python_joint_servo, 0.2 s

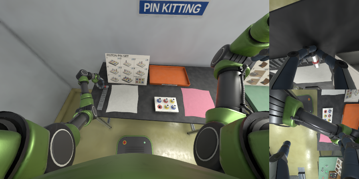R joints 29 84 123 20 115 -14, 235 -343 1501, 0 0 -100, 100 0 0, 126, tips 0 -75 146, 12 74 147, -12 74 147. L joints 22 29 68 40 -77 138, 643 337 883, -10 -28 -95, 92 -40 3, 8, tips 0 15 145, 12 -3 146, -12 -18 147. Torso joints 663. Base. Head 0 57. Camera 104 0 1655, 54 0 -84, 0 -100 0
right.servo_j([0.505, 1.468, 2.155, 0.349, 2.004, -0.250])
right.gripper.move(0.126)
right.move_thumb(0.000, -0.075, 0.146)
right.move_index(0.012, 0.074, 0.147)
right.move_middle(-0.012, 0.074, 0.147)
left.servo_j([0.383, 0.499, 1.187, 0.706, -1.351, 2.416])
left.gripper.move(0.008)
left.move_thumb(0.000, 0.015, 0.145)
left.move_index(0.012, -0.003, 0.146)
left.move_middle(-0.012, -0.018, 0.147)
torso.move(0.663)
base.move(0.000, 0.000, 0.000)
head.move(-0.001, 1.000)

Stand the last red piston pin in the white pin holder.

left.servo_j([0.382, 0.499, 1.189, 0.705, -1.352, 2.417])
left.gripper.move(0.000)
left.move_thumb(0.000, -0.002, 0.136)
left.move_index(0.012, 0.011, 0.138)
left.move_middle(-0.012, 0.000, 0.140)
